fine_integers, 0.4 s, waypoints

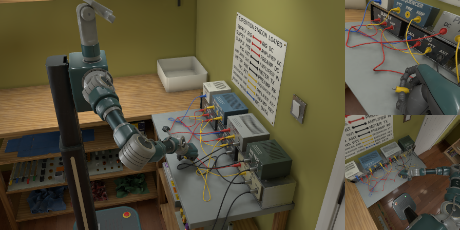R 418 -151 18, -12 33 -94, 94 35 0, 0, tips 17 34 107, 23 56 108, 6 44 63, -10 43 56, -22 41 51. Base. Camera 72 -1411 1031, 19 84 -51, 97 -23 -1
41819,-15111,1818,-16218,-23265,-2912,50,1685,3446,10658,2276,5550,10818,642,4442,6292,-1050,4318,5557,-2192,4136,5090,0,0,0

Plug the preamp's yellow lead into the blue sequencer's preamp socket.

41753,-14960,1773,-16314,-23189,-2934,0,2085,4546,10058,2100,4509,10196,642,4542,6292,-1075,4355,5530,-2138,4124,5147,-5,-3,-3
